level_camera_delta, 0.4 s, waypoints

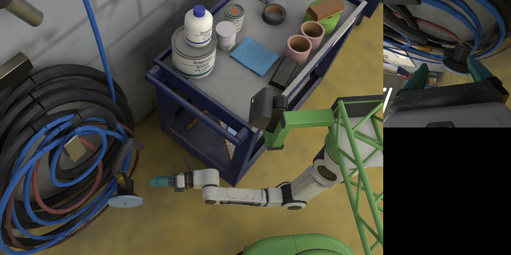R -117 1456 521, -99 11 -1, 10 89 44, 94. Camera 1915, 2 88 47, 100 -2 0

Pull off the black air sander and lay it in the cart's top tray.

R519517517461496479500
